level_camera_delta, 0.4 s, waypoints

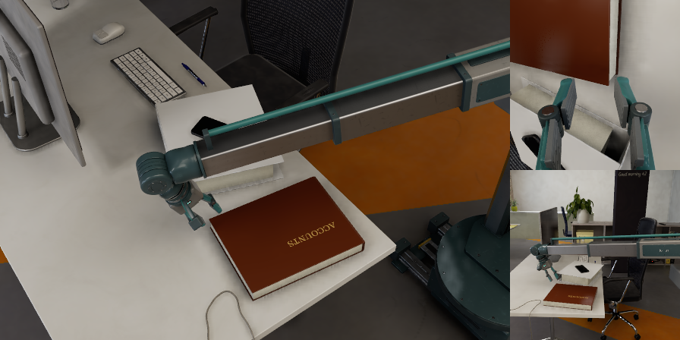R -150 1284 1022, 42 88 21, -79 47 -40, 39. Base. Camera 2112, -2 74 67, 100 3 0

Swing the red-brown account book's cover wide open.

R515534508 B500500500
